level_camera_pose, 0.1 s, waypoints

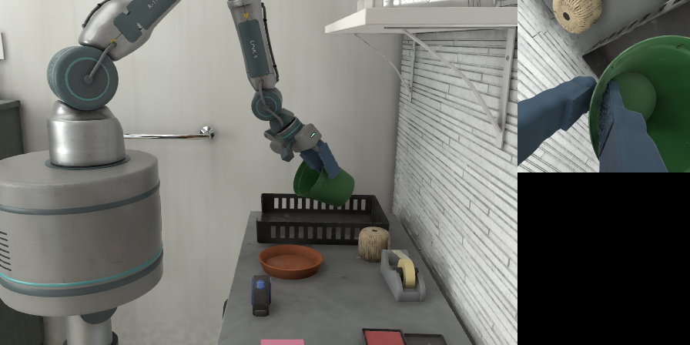R 183 334 1296, 66 75 5, -47 35 81, 10. Camera 518, 0 24 97, 100 0 0
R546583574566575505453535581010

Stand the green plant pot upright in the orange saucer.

R542581563549586511437527572006
